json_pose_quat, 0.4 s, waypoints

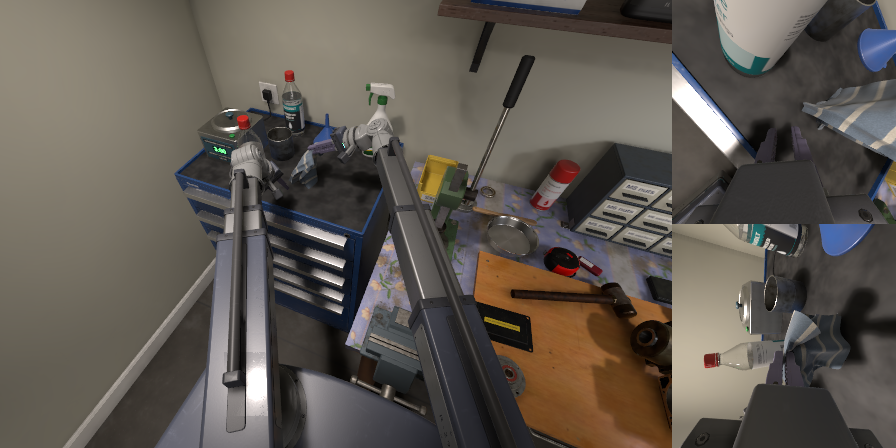R 725 396 187, 1 88 -48, 0 -48 -88, 3. L 607 457 94, 50 1 -87, 76 -48 43, 20. Camera 32 31 758, 59 24 -77, 38 -92 0
{"right": {"position": [0.725, 0.396, 0.187], "rotation": [0.512, -0.859, 0.004, -0.004], "gripper": 0.003}, "left": {"position": [0.607, 0.457, 0.094], "rotation": [0.129, 0.831, 0.495, 0.222], "gripper": 0.020}}

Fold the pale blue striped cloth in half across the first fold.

{"right": {"position": [0.724, 0.342, 0.136], "rotation": [0.393, -0.919, 0.002, -0.001], "gripper": 0.005}}
